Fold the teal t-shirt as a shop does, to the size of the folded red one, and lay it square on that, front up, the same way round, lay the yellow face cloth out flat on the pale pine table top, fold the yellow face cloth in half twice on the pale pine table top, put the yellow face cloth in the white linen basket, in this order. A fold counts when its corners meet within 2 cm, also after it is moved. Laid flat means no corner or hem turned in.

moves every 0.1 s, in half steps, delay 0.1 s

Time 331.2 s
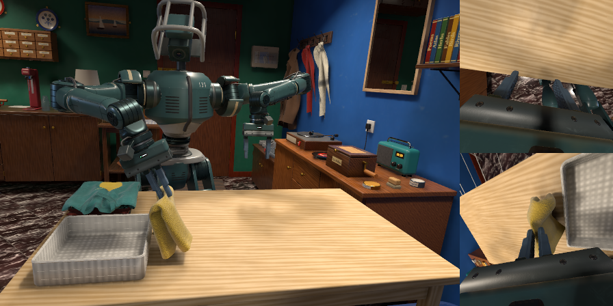C514 R465576421543590501411543484009e384520469 L530572524502599486401500488070e577502587

R465508494502500487500
R464508493502500487500
R464510493503500489500
R465510494503500489500
R465512494502500492500
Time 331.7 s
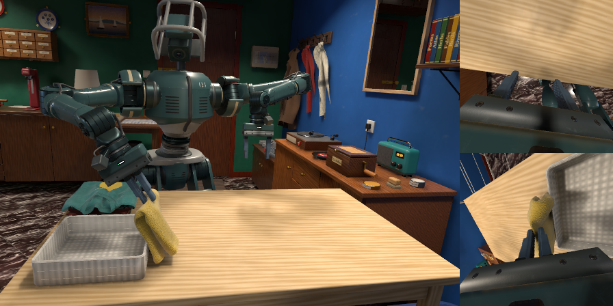C514 R455578418554584503417554485009e373525472 L530572524502599486401500488070e577502587

R467514493502500495500
R469514494500500496500
R469514494500500496500
R470518496
R472522495501500497500
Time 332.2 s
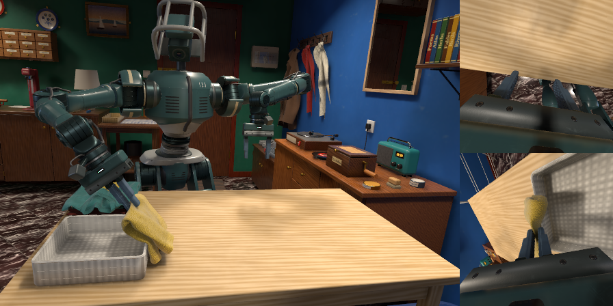C514 R446582417558581503420558485009e368528474 L530572524502599486401500488070e577502587

R476526495
R479528496501500502500e498502501
R479530496499500503500
R479530496497500504500
R475530496498500508500
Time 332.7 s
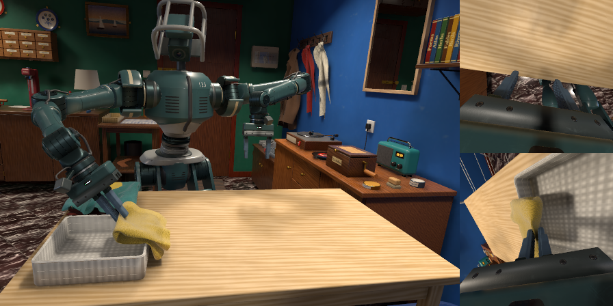C514 R440589416558581504420558485009e367529475 L530572524502599486401500488070e577502587

R475530496499500510500
R477528497500500512500
R479524496498500513500
R481518495498502513500
R482514496498500513500
